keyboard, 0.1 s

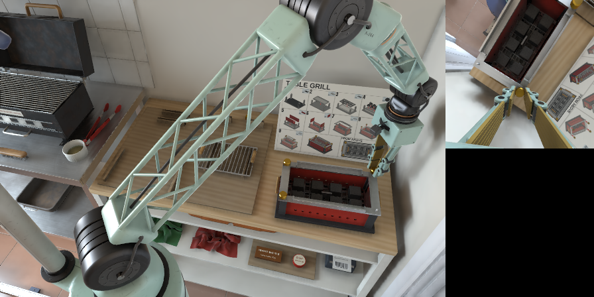R 483 899 741, 0 100 1, -20 -1 98, 26. Base. Camera 1054, -4 72 69, 100 5 0

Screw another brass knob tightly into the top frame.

> f2 x26
